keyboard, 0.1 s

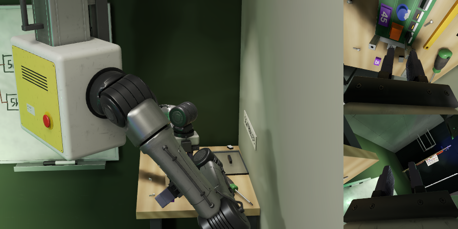R -44 810 1467, -78 61 -14, -11 -35 -93, 31. L 26 799 1706, 0 100 0, 98 0 19, 27. Base. Camera 884, -1 34 94, 100 2 0

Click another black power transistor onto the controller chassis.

L> d7 f10 s18 q2
